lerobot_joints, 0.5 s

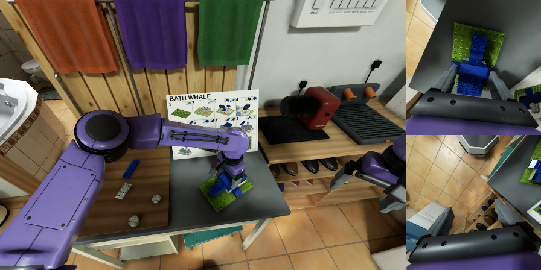R joints 151 95 53 128 43 145 -171, 351 -376 237, 0 0 -100, 50 86 0, 94. L joints 106 1 64 81 -46 -80 43, 474 -66 72, 0 0 -100, 78 62 0, 72. Torso joints 755. Base. Camera 132 6 635, 71 5 -70, 7 -100 0
{"right_j1.pos": 150.9, "right_j2.pos": 95.2, "right_j3.pos": 52.6, "right_j4.pos": 127.9, "right_j5.pos": 43.5, "right_j6.pos": 144.9, "right_j7.pos": -171.0, "right_grip.pos": 100, "left_j1.pos": 105.7, "left_j2.pos": 1.1, "left_j3.pos": 63.7, "left_j4.pos": 81.2, "left_j5.pos": -45.9, "left_j6.pos": -80.5, "left_j7.pos": 43.5, "left_grip.pos": 77, "t1.pos": 755.3, "forward.pos": 0.0, "left.pos": 0.0, "turn_left.pos": 0.0}

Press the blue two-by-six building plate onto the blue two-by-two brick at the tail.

{"right_j1.pos": 150.9, "right_j2.pos": 95.1, "right_j3.pos": 52.6, "right_j4.pos": 127.9, "right_j5.pos": 43.6, "right_j6.pos": 144.8, "right_j7.pos": -170.9, "right_grip.pos": 100, "left_j1.pos": 112.3, "left_j2.pos": 15.5, "left_j3.pos": 62.3, "left_j4.pos": 93.0, "left_j5.pos": -44.7, "left_j6.pos": -81.6, "left_j7.pos": 45.2, "left_grip.pos": 77, "t1.pos": 755.0, "forward.pos": 0.0, "left.pos": 0.0, "turn_left.pos": 0.0}
